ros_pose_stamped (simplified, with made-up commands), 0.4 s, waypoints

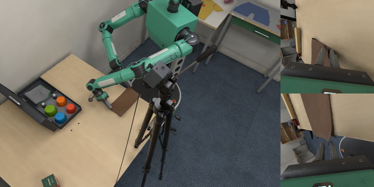R 423 72 27, -25 70 -67, 22 -63 -74, 15. L 667 158 25, -24 70 -67, 22 -63 -74, 15. Base. Camera 1101 901 1418, -41 -42 -81, -81 58 11
right_pose: {position: {x: 0.4235, y: 0.0716, z: 0.0273}, orientation: {x: -0.900, y: -0.154, z: 0.070, w: 0.401}}
right_gripper: {position: 0.0148}
left_pose: {position: {x: 0.6667, y: 0.1576, z: 0.0253}, orientation: {x: -0.901, y: -0.150, z: 0.069, w: 0.400}}
left_gripper: {position: 0.0148}
base: {forward: 0.0000, left: 0.0000, turn_left: 0.000}

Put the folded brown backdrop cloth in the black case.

right_pose: {position: {x: 0.4351, y: 0.0393, z: 0.0376}, orientation: {x: -0.912, y: -0.154, z: 0.068, w: 0.374}}
left_pose: {position: {x: 0.6780, y: 0.1235, z: 0.0365}, orientation: {x: -0.913, y: -0.150, z: 0.064, w: 0.374}}
base: {forward: 0.0001, left: -0.0002, turn_left: 0.000}
